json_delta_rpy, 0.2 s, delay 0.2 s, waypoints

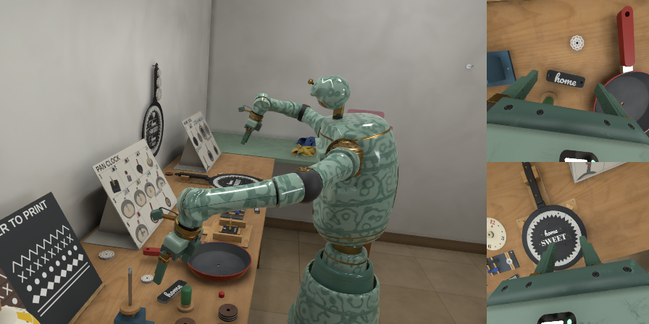R 504 -346 216, 34 -3 -94, -10 -99 0, 44. L 567 620 77, 29 -11 -95, -33 -95 1, 110. Base. Camera 316 1467 631, 10 -96 -28, -99 -12 8

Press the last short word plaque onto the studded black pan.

{"right": {"position": {"x": 0.2, "y": -0.1, "z": -0.3}, "rotation": {"roll": -0.1, "pitch": 0.0, "yaw": 0.1}}, "left": {"position": {"x": -0.7, "y": 0.9, "z": -21.8}, "rotation": {"roll": 0.0, "pitch": -0.7, "yaw": 0.0}}, "base": {"forward": -0.3, "left": -0.1, "turn_left": 0.0}}
